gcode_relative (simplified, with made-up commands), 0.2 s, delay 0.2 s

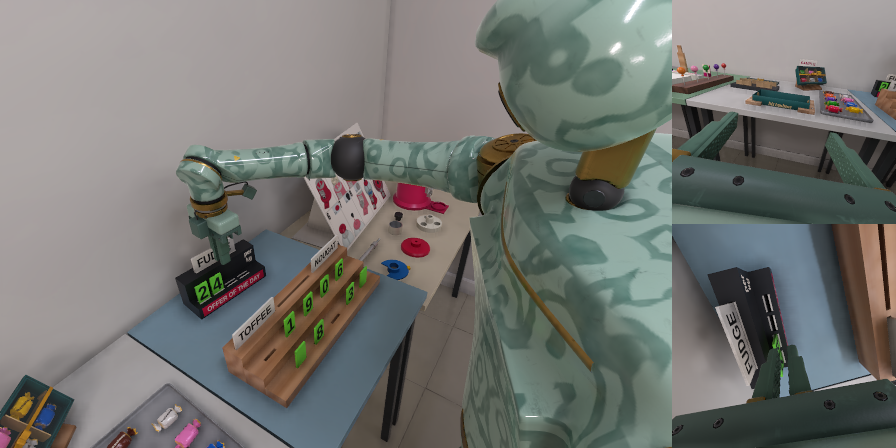R 640 -286 134, 1 -2 -100, -86 50 -1, 11. L 277 376 82, 97 -22 -7, -23 -97 -13, 110. Base. Camera 298 301 645, 13 -82 -56, -99 -16 0

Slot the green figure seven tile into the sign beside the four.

T1 G91 G1 X-49.6 Y-13.9 Z1.3 A0.4 B-0.1 C1.4 S23.5
